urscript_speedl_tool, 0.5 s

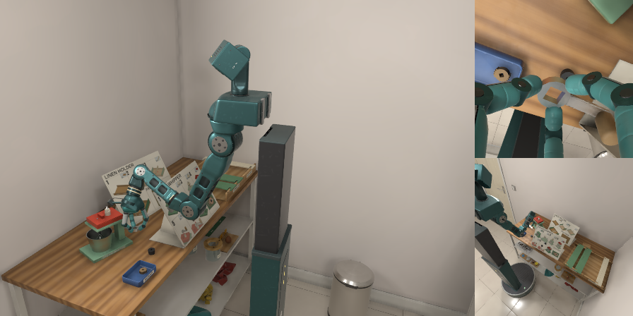R -427 864 1341, 0 100 0, 50 -1 87, 28, tips 0 -22 151, 19 11 152, -20 11 152. Base. Camera 1861, 1 37 93, 100 -2 0

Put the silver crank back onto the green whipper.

speedl(in_tool([0.175, -0.037, -0.135, 0.01, 0.00, 0.23]), a=5)
rq_move(233)
set_thumb([0.000, 0.000, 0.000])
set_index([0.000, 0.000, 0.000])
set_middle([0.000, 0.000, 0.000])
set_base([0.000, 0.000, 0.000])
